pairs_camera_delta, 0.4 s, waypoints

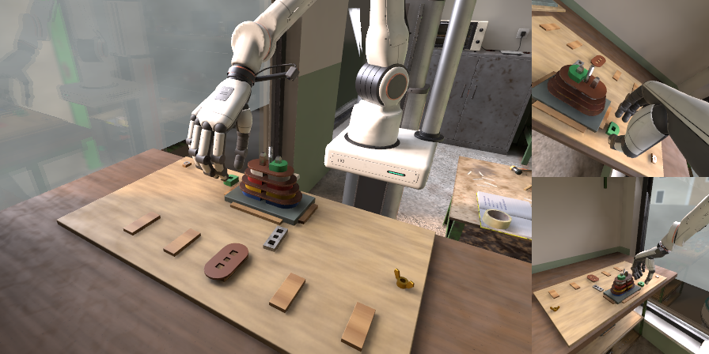R -84 -23 734, -1 88 47, -54 39 -74, 42, tips 21 35 176, 30 98 178, 6 98 178, -18 99 173, -39 102 155. Base. Camera 380, 1 -88 -47

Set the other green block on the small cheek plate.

position x=+2 y=+21 z=+13 grip=+1 thumb thumb_x=+0 thumb_y=+0 thumb_z=+0 little little_x=+0 little_y=+0 little_z=+0 | base forward=+0 left=+0 turn_left=+0.0
